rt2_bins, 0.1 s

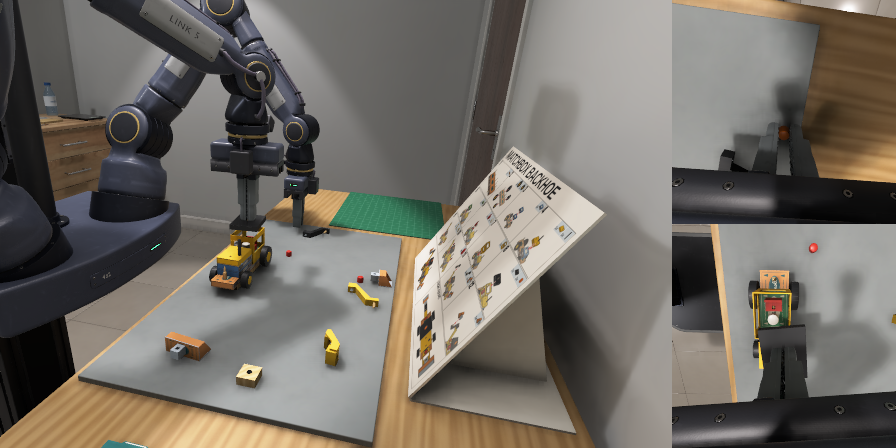R 416 -6 136, 0 0 -100, 99 11 0, 1. L 421 283 22, 0 0 -100, -4 100 0, 11. Base. Camera 686 -622 369, -17 92 -35, 98 21 7

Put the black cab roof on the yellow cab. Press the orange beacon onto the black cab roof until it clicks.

0 125 134 125 127 128 123 255 128 128 128 128 128 128 255 128 128 128
